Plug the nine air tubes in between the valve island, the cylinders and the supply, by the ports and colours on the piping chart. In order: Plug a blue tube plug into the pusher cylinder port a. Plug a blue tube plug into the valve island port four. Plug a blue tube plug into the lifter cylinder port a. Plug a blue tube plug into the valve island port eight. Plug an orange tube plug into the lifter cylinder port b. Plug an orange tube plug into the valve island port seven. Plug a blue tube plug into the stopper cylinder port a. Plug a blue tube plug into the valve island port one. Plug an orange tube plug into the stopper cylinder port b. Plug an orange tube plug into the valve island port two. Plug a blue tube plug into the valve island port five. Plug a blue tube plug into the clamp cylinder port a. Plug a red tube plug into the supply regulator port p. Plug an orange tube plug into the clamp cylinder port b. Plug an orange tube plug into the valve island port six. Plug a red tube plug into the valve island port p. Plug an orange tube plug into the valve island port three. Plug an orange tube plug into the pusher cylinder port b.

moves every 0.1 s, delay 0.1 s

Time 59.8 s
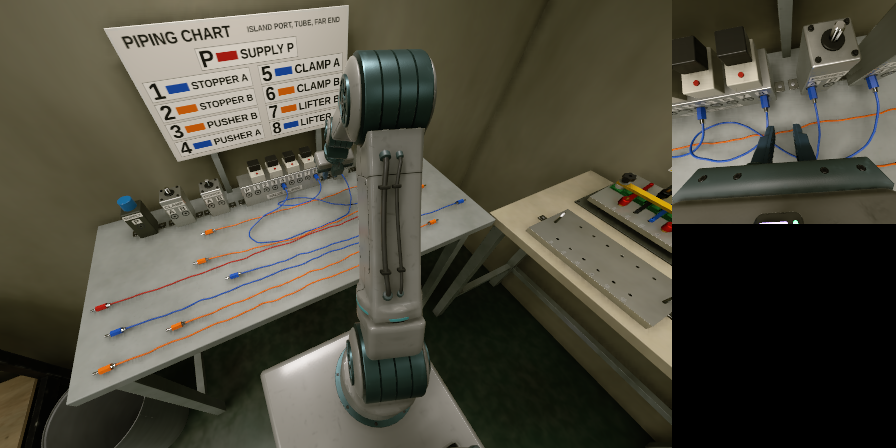C550 R498636422487590542595500530025e517532326 E476549

R535500511499519500500
R534501514500519500500e489506508
R534501515500519500500
R532501516500519499500
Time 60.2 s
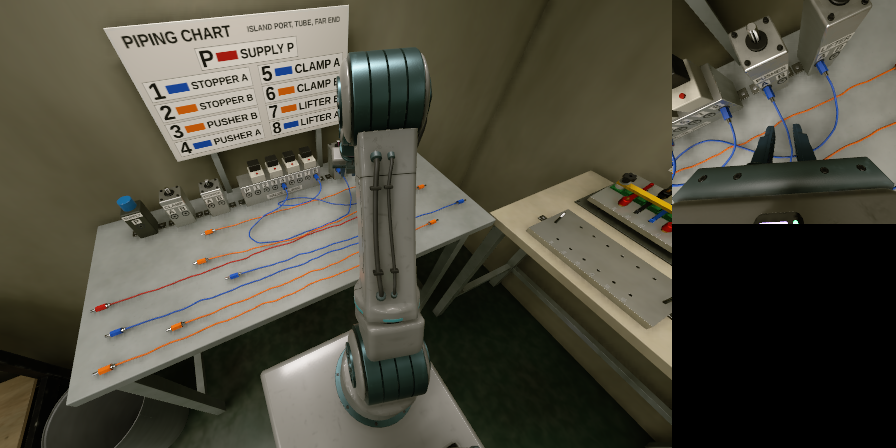C550 R513636425498590543600500503025e514533327 E476549

R534501516500519499500
R533501516500519500500
R534501515500519500500
R533501516500519500500
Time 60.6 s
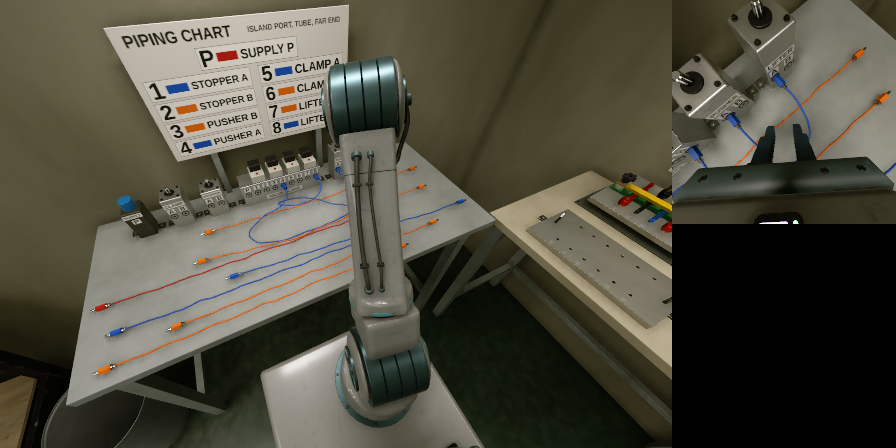C550 R527637432510590542597500476025e511537333 E476549

R533501516500519499500
R533501516500519499500
R533501515500519500500
R534501515500519500500
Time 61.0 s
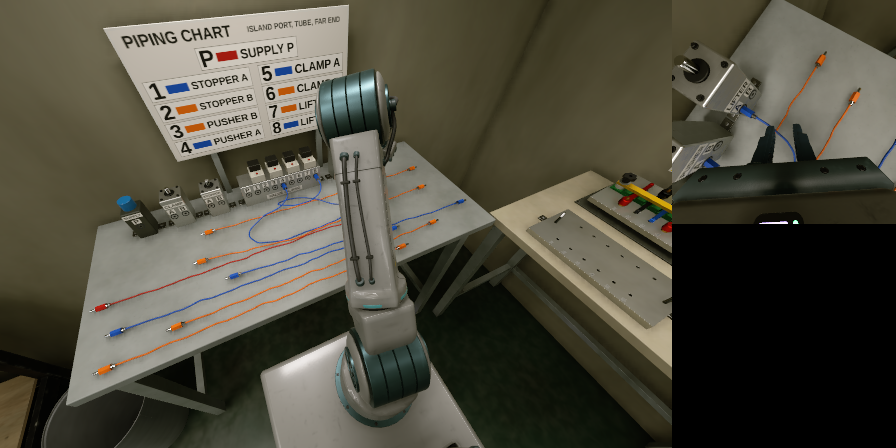C550 R541637438521591537587500451025e508544341 E476549

R534501515501519500500
R533501515501519500500
R532501515500518500500
R533502515500518499500
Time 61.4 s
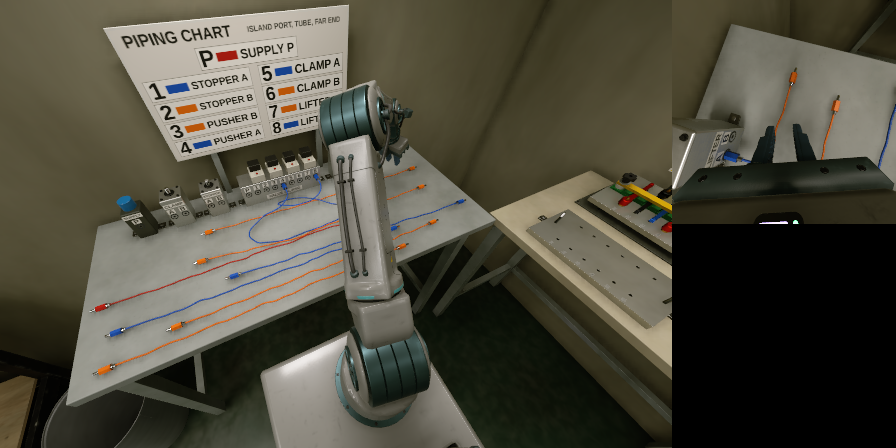C550 R555638444530591530570501429025e509553349 E476549

R533504517500519499500
R532507518500519500500
R530513520500515500500
R526518520500510500500
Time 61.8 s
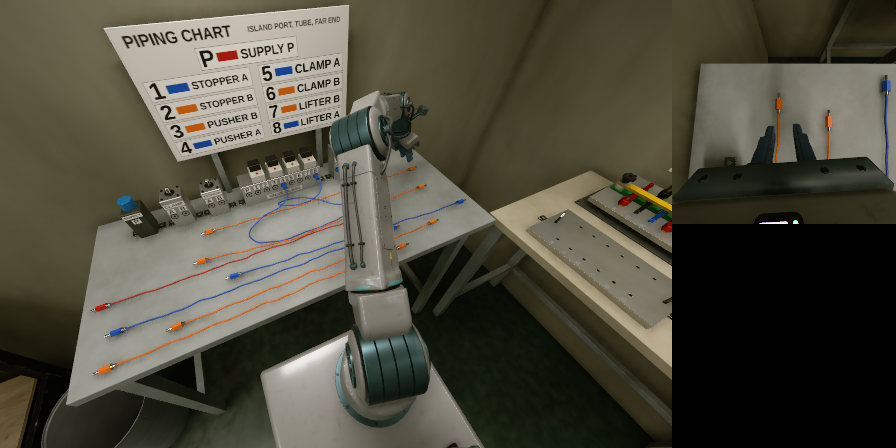C550 R568639451537591520548500412025e515567360 E476549

R517518515
R509514510501501500500
R502509506
R501506504
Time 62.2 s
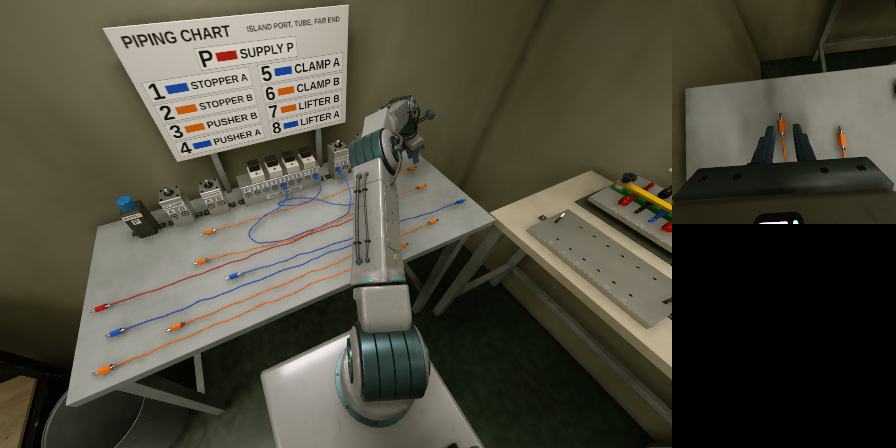C550 R576646458538591517540500408025e523580366 E476549

R500504503
R500502501
R500501500
R500500500
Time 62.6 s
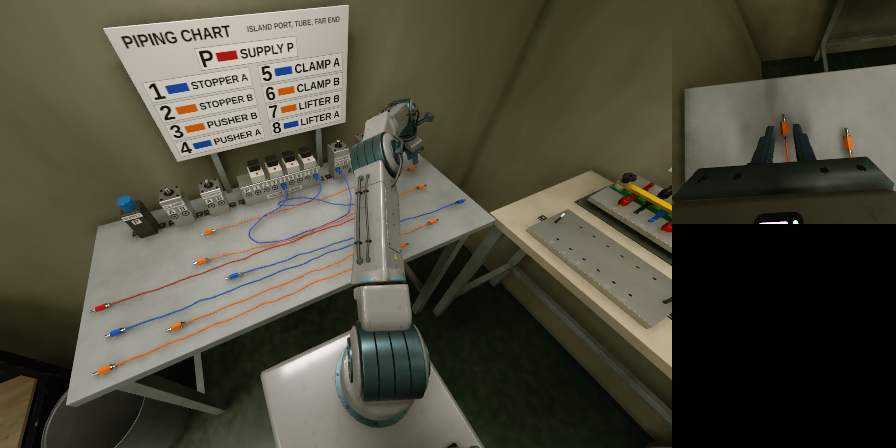C550 R576648459538591517540500408025e524582367 E476549

hold
hold
R500510500
R500520500500499500500
R500522500
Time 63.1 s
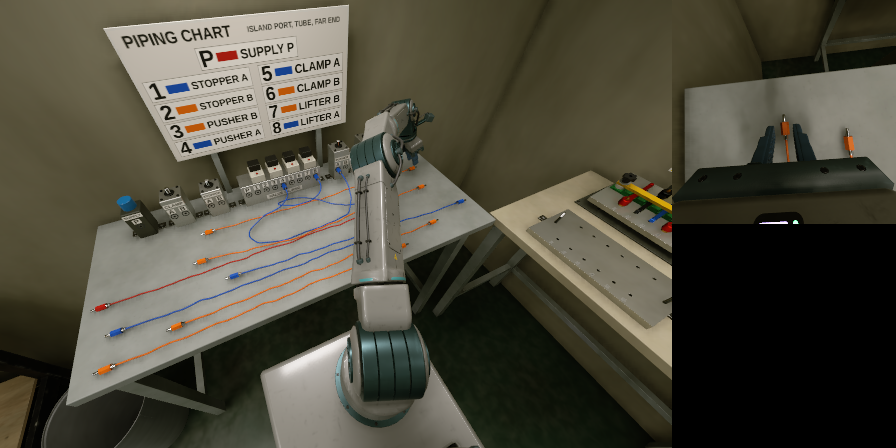C550 R576649459539591518540501408025e524583367 E476549

R500516500500499500500
R499510500
R499507500
hold
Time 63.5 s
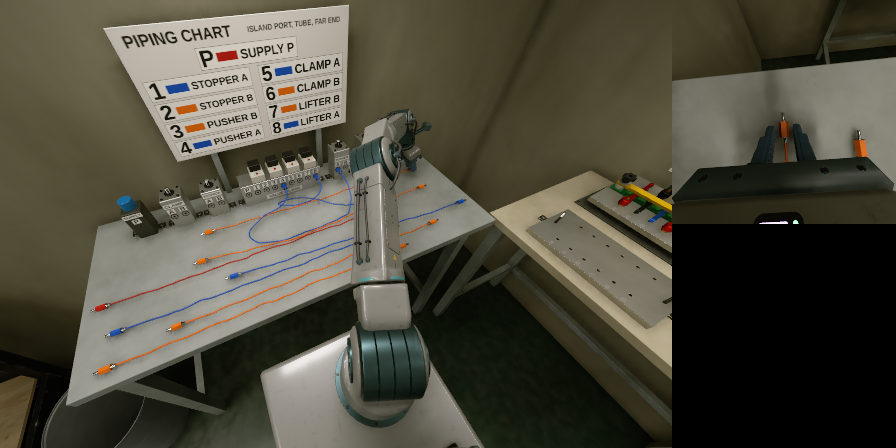C550 R576657459538591518541500409025e524586368 E476549

hold
hold
R500500500500500500475
hold
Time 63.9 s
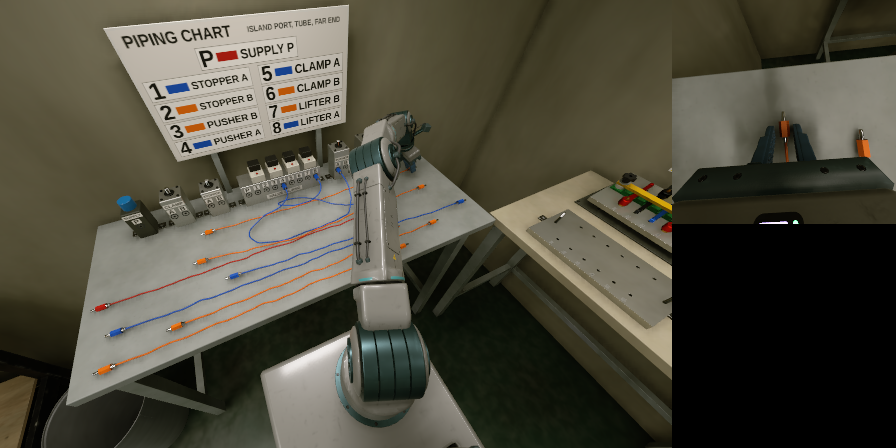C550 R576658459538591518541500409025e523586368 E476549

hold
hold
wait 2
R500488495500499500500
R499476491500497500500
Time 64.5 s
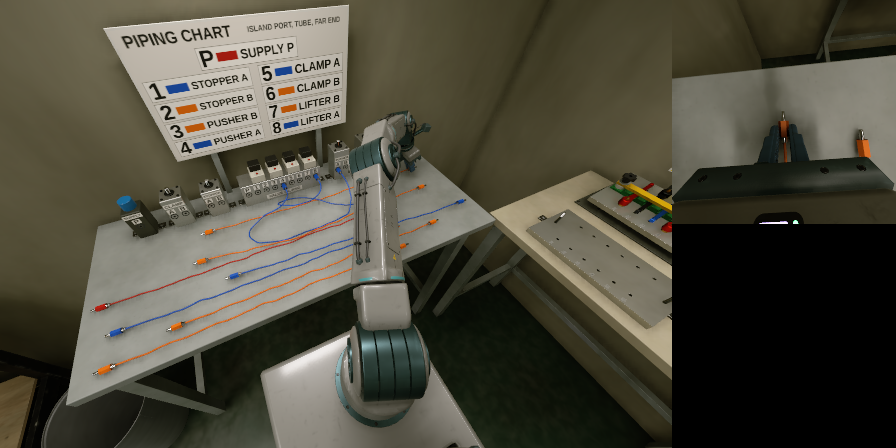C550 R576658459538591518541500409013e523586368 E476549

R497471490500491500500
R495476490500485500500
R494480490499482500500
R493483490499481500500
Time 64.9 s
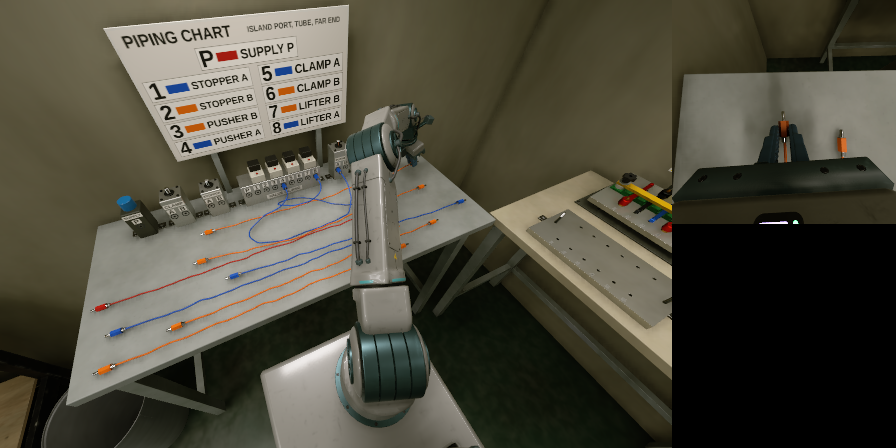C550 R575648455536591522552500415013e521574363 E476549

R492486490500481500500
R491488490500481500500
R489489489500481501500
R488492490499481501500
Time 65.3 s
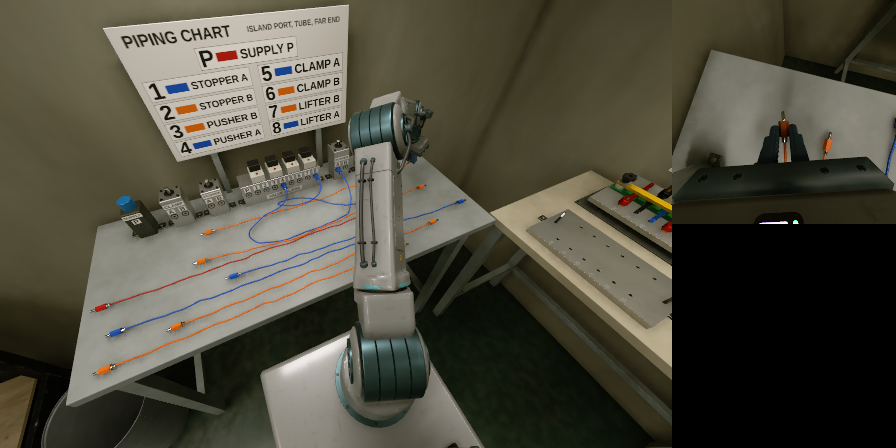C550 R572642451529590531573500432013e522561356 E476549

R488494489499481500500
R486494489500481500500
R486495489500481501500
R485497490500481501500
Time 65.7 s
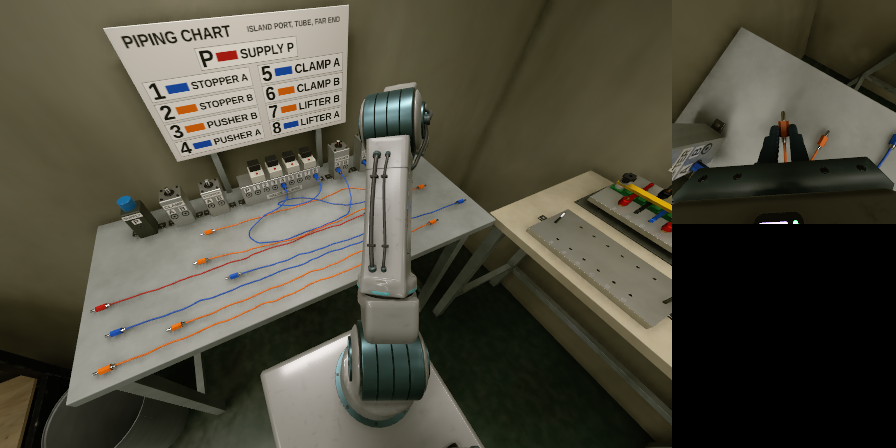C550 R567639447519591537589500455013e526551349 E476549

R485499491500481500500
R484499491500481500500
R485500490500481500500
R485500491500481501500
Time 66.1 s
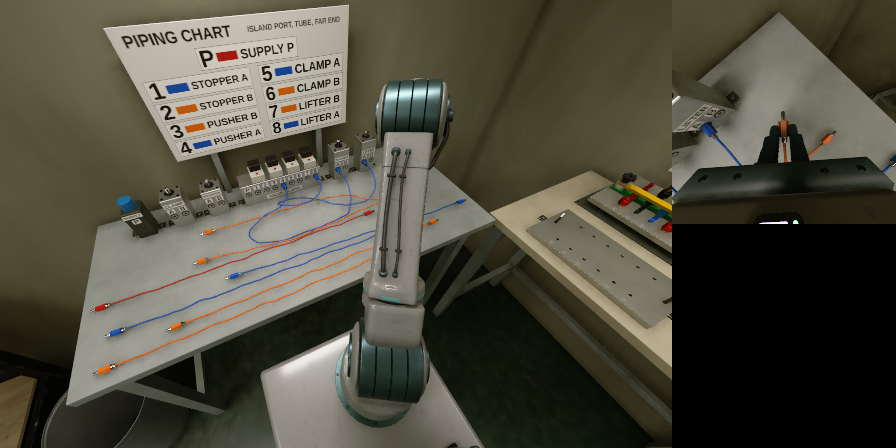C550 R560638443508591541598500481013e531546343 E476549

R484501492500481501500
R483500493499481500500
R483502494499481500500
R483503496500481500500
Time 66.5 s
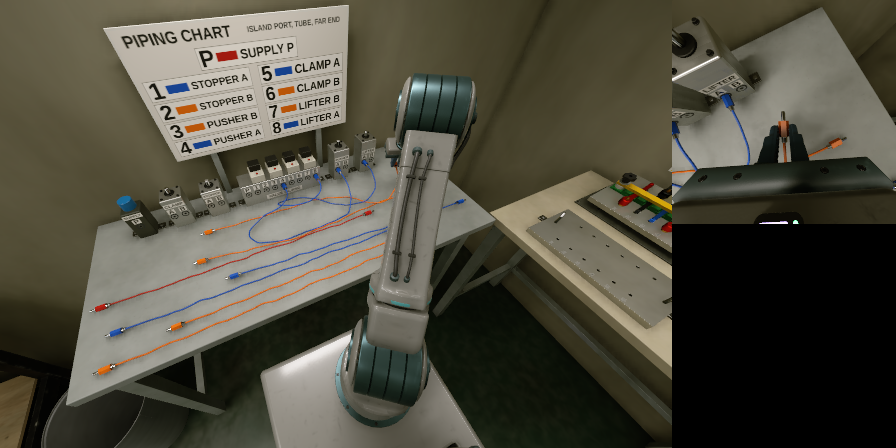C550 R554638439497591542600500508013e537543339 E476549

R483506500500482501500
R483508505500482501500
R482512514500486500500
R483514521500491500500
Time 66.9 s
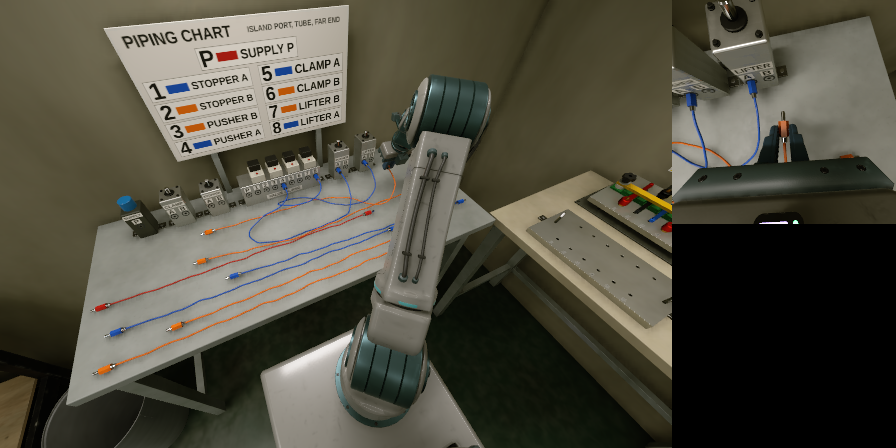C550 R547640439485591539594500534013e542545340 E476549

R485512521500496500500
R491508515
R495504509
R497502506
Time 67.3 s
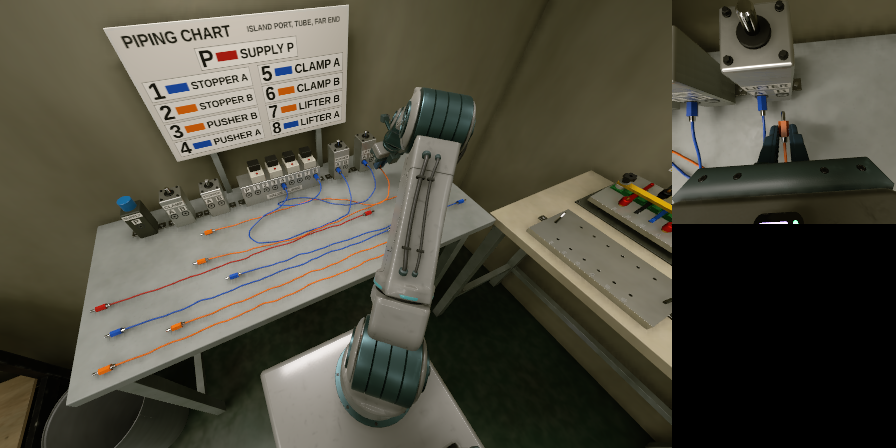C550 R541645447482591538591500542013e541552346 E476549

R498502504
R499501503
hold
hold
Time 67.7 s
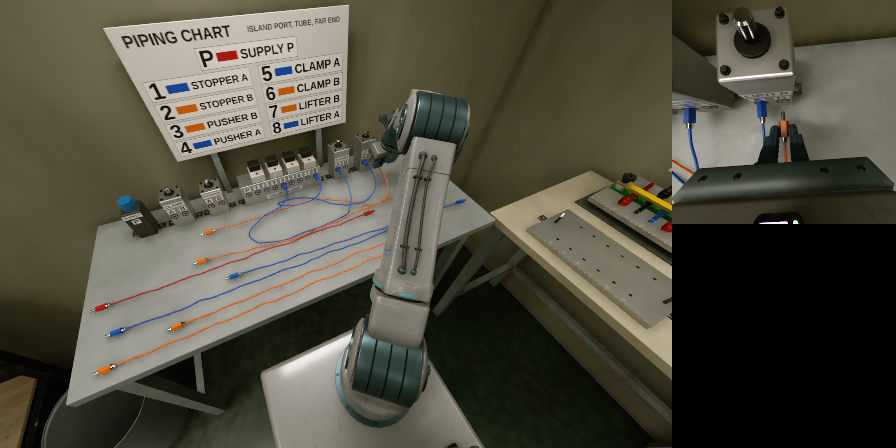C550 R540646449482591538591500542013e541553348 E476549

hold
R498499504500499500500
R497500508
R497501508
R498502506
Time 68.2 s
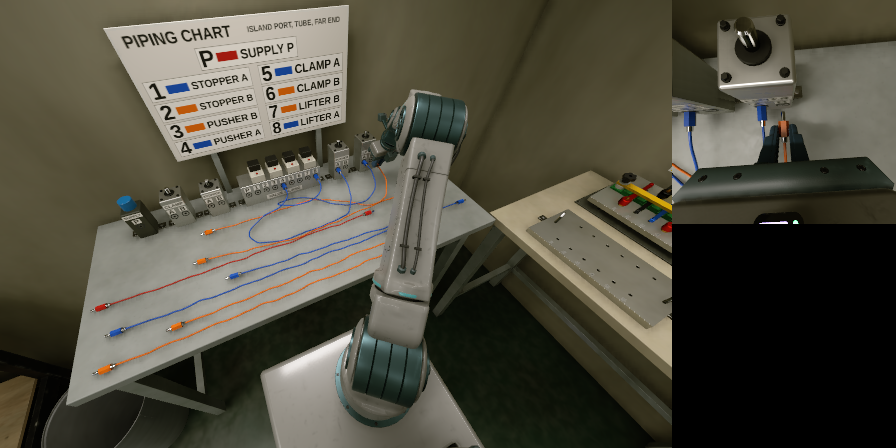C550 R539646451482591538590500543013e540555349 E476549

R498501505
R498502505
R498501505
R498500505
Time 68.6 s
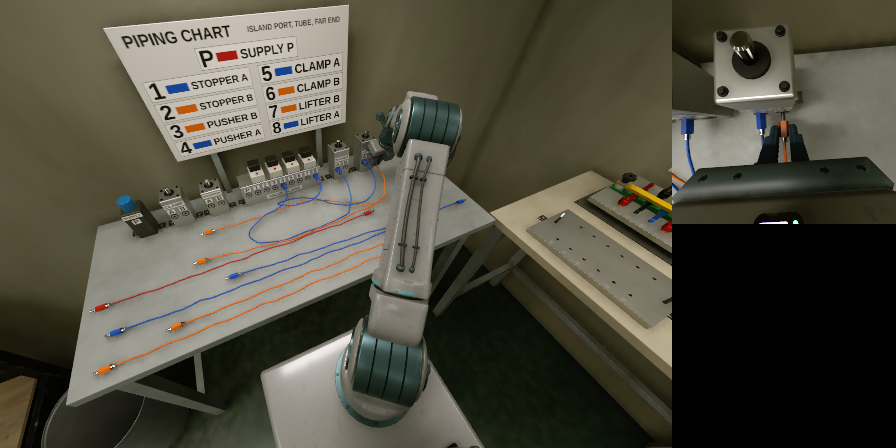C550 R538647453482591538590500543013e540557351 E476549

R498500505
hold
R499500502
hold
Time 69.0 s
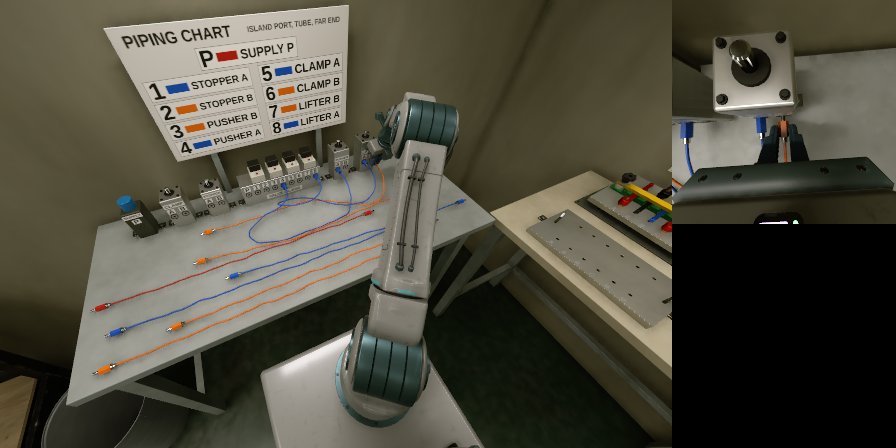C550 R538647454482591537590500543013e539558352 E476549

R499500501
R498500504
R496500507
R495500509
R495500510
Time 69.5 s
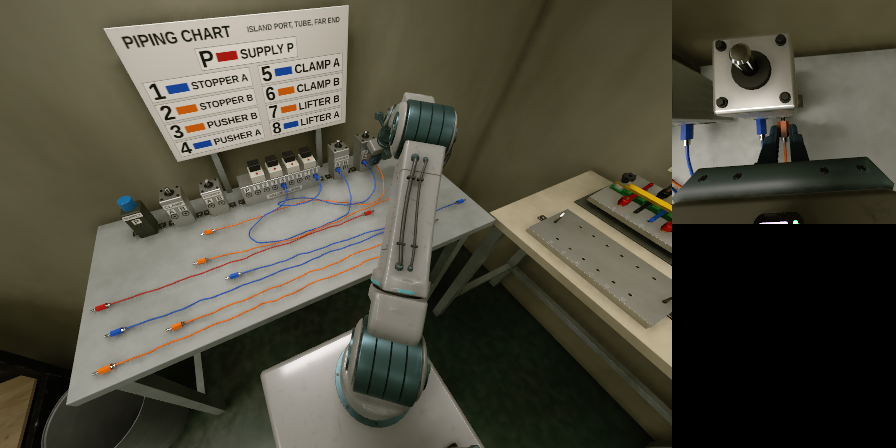C550 R537647455482591537590500543013e539558353 E476549

R495500510
R496500508
R496500508
hold
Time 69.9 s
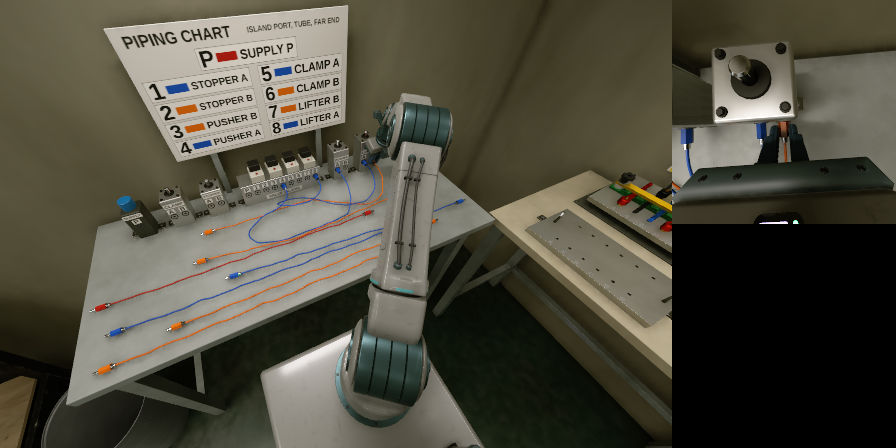C550 R537647456482592536590500543013e538560354 E476549

hold
R497500504
R499500500
R499500499
R500500499
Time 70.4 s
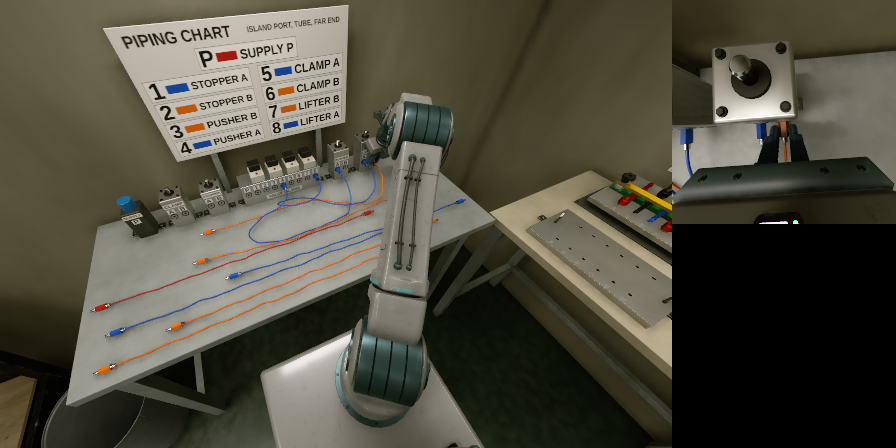C550 R537647456483591537590500543013e538559353 E476549

hold
hold
R500500499500500500510
R500498499500500500507
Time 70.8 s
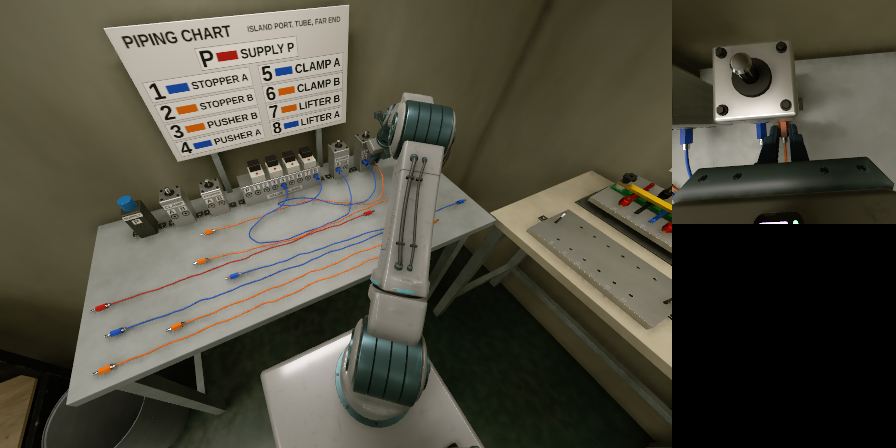C550 R537647456483591538591500542013e539558353 E476549

R502490495
R505482489500500500505
R505478475500499500500
R501479462500498500500
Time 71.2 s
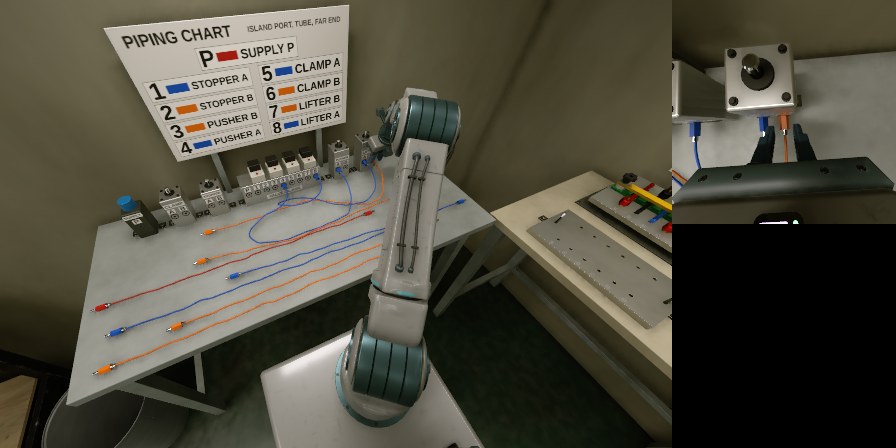C550 R538642452483591538591500542025e539555350 E476549

R489484455500494500500
R474490456500490500500
R460497462499486500500
R452500469499483500500
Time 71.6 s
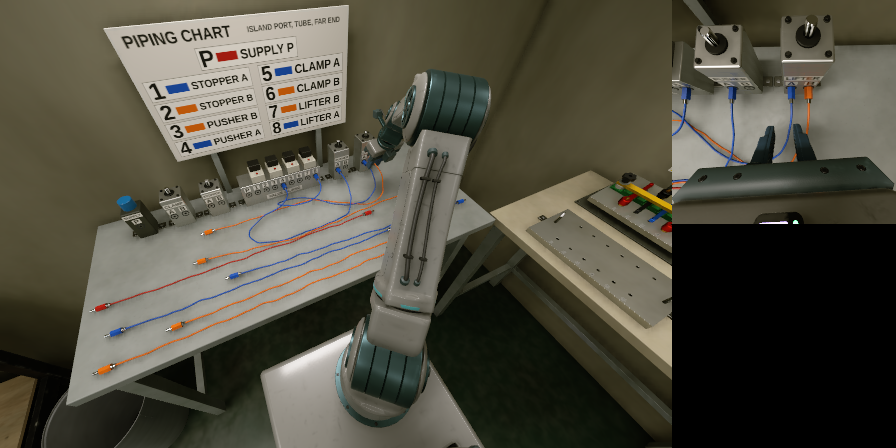C550 R532636435479591536586499551025e539542337 E476549

R448501473499482501500
R446501475499481501500
R447501475500481500500
R447501476500482500500
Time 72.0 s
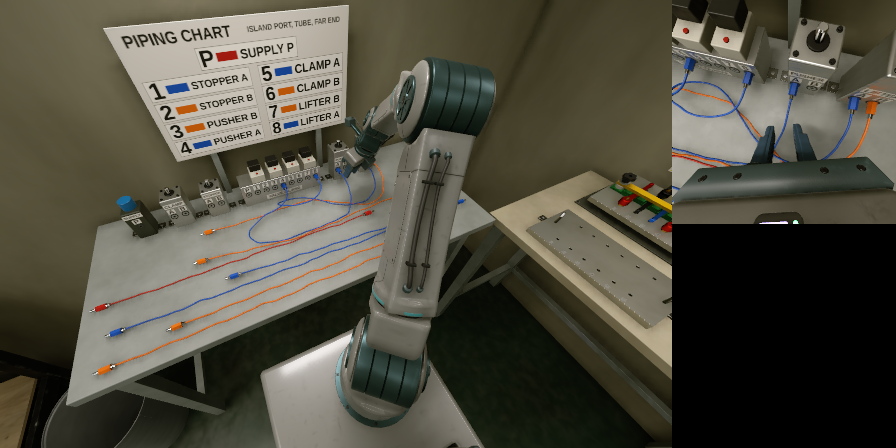C550 R510636423470591529569500572025e536537332 E476549

R447501476500482500500
R447501476500481500500
R448501475499481500500
R448501475499482501500
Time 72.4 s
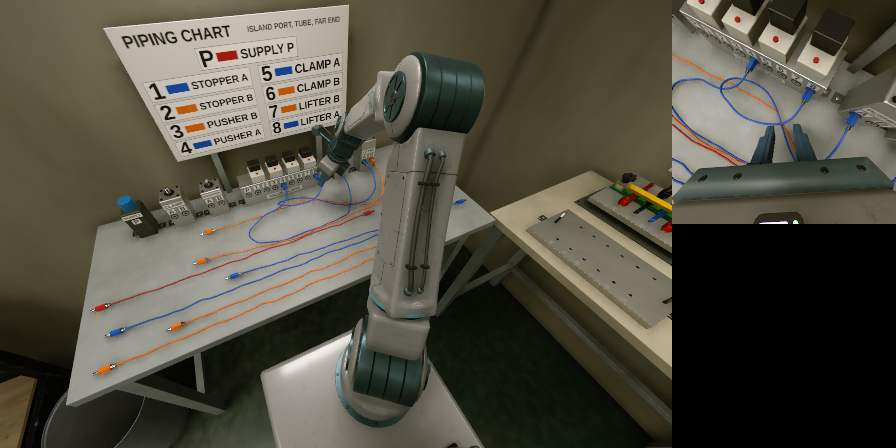C550 R488637413464591521548499588025e531535330 E476549

R448501475500482501500e484500502
R448501476500482500500
R447501476500482500500
R448501476500482500500
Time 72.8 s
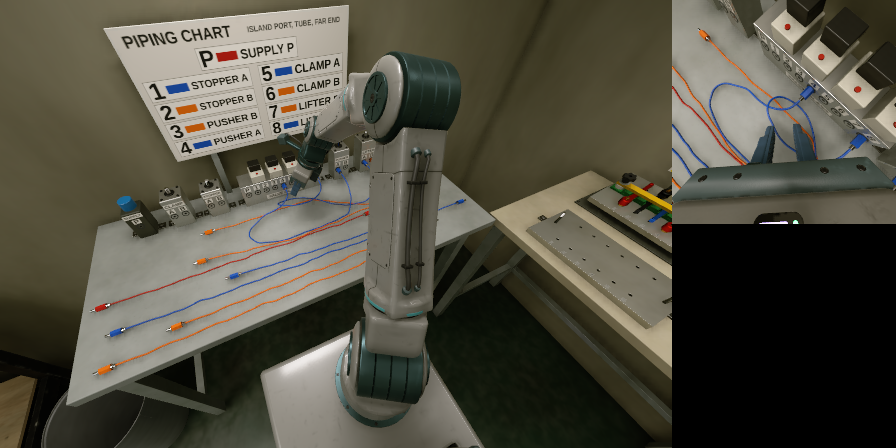C550 R466637403460591510524500597025e525535331 E476549

R449501475500482501500
R449501475500482501500
R448501475500482500500
R448501476500482500500
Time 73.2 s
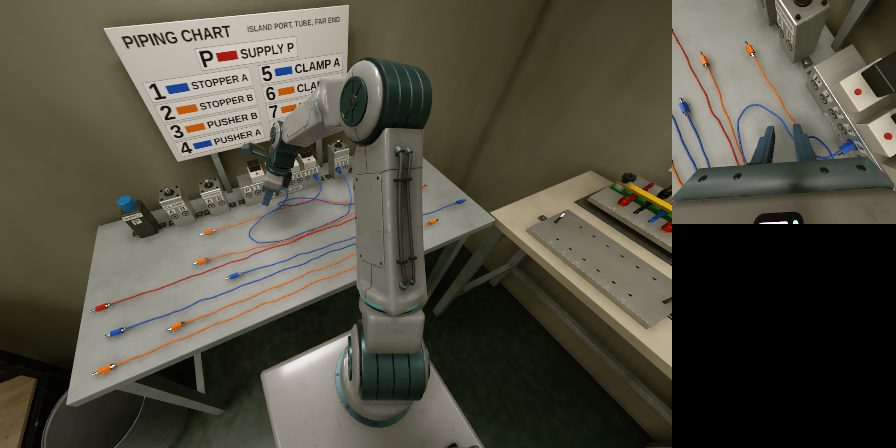C550 R445638393458591499498500600025e517538334 E476549

R448501476500482500500
R449502476499482500500
R449503476500483500500
R449506478500485501500
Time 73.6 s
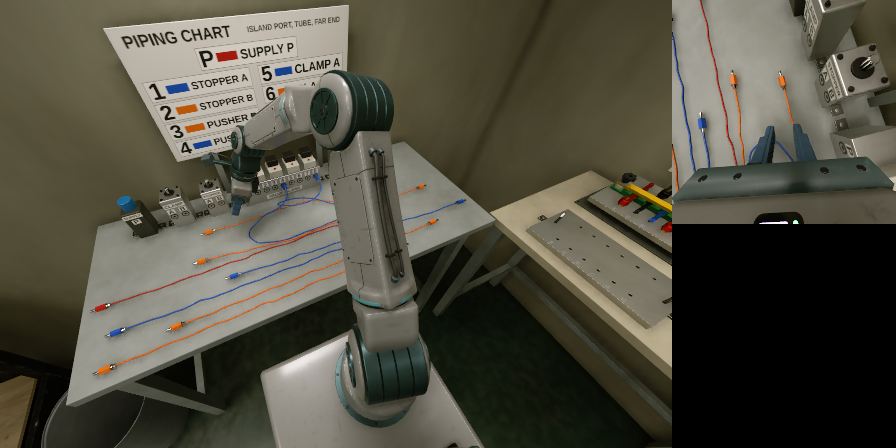C550 R423638383460591488472500596025e507543339 E476549

R454512484500489501500
R461517491500493500500
R473518497
R485515501
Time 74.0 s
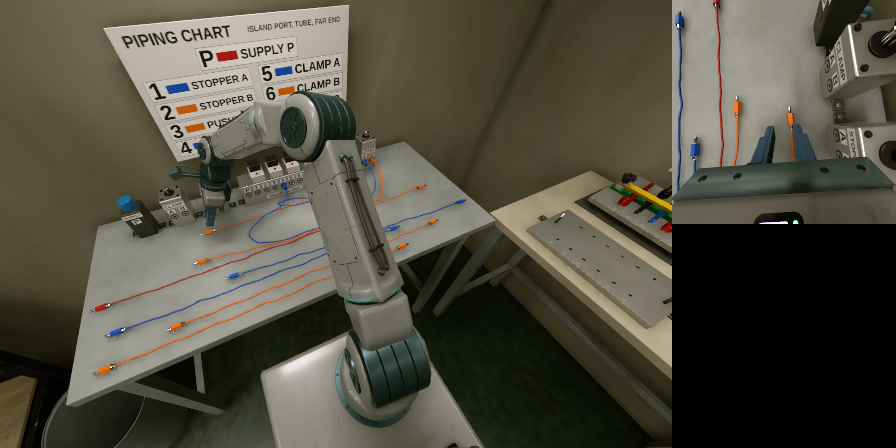C550 R405644376462591482458500591025e495551343 E476549

R493510502
R496506502
R498504501
R500503501
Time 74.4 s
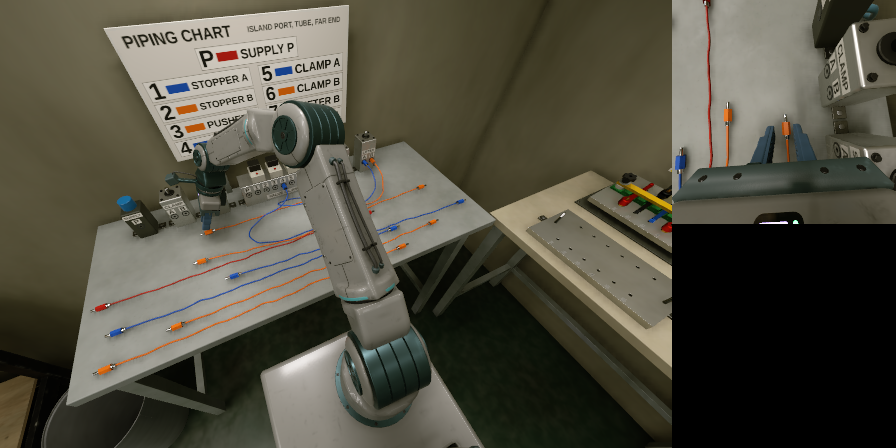C550 R402648377462591483458500591025e491555345 E476549

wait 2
R500500500
hold
R500501500
R499510500
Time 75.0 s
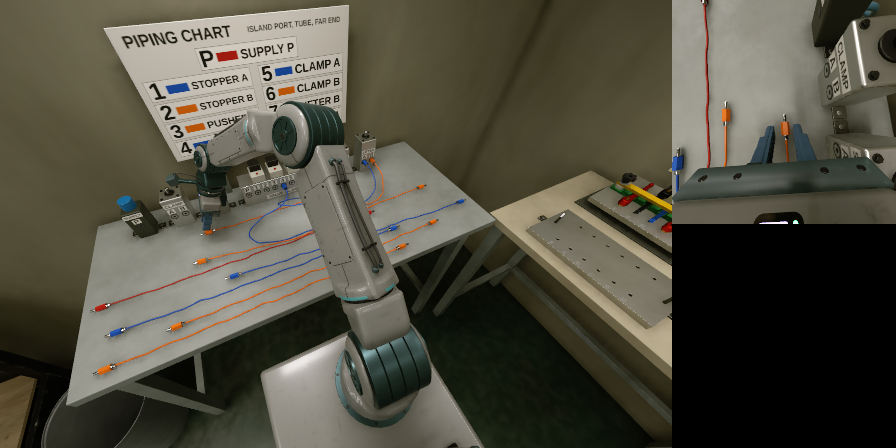C550 R401649377462591483458500591025e490555345 E476549

R499519501
R499520501
R500515501
R501510500
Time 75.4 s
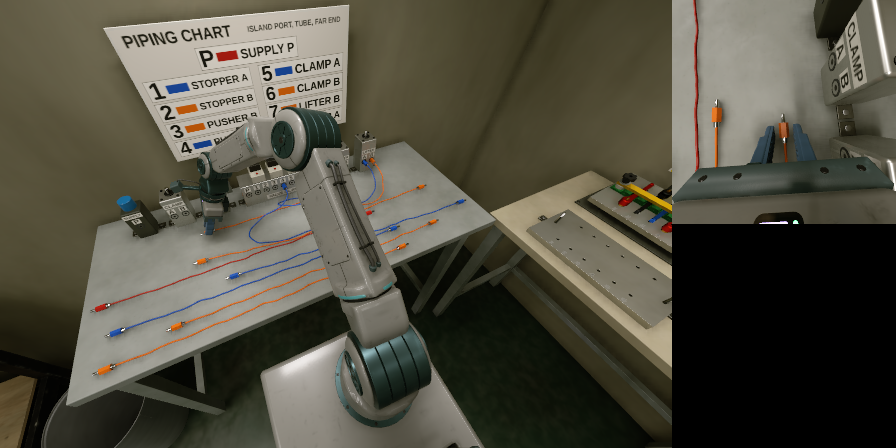C550 R401655378462591482458500591025e489558347 E476549

R500507500
hold
hold
R500500500500500500474
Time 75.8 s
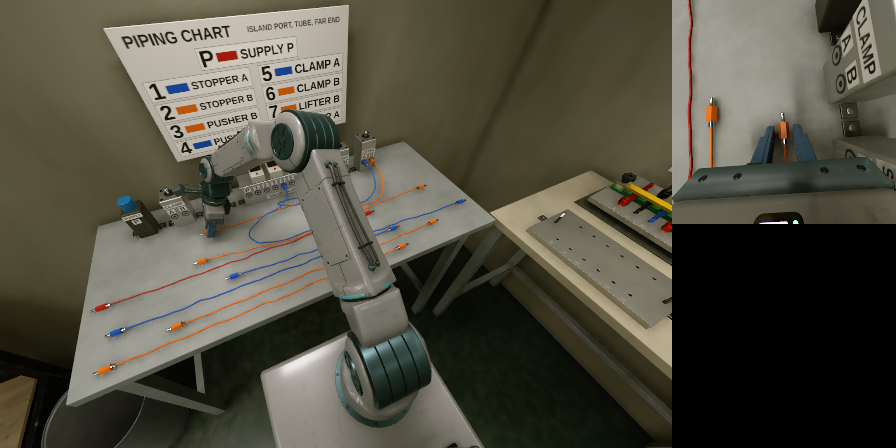C550 R401658378462591483458500591025e489560348 E476549

hold
hold
hold
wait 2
R505488498
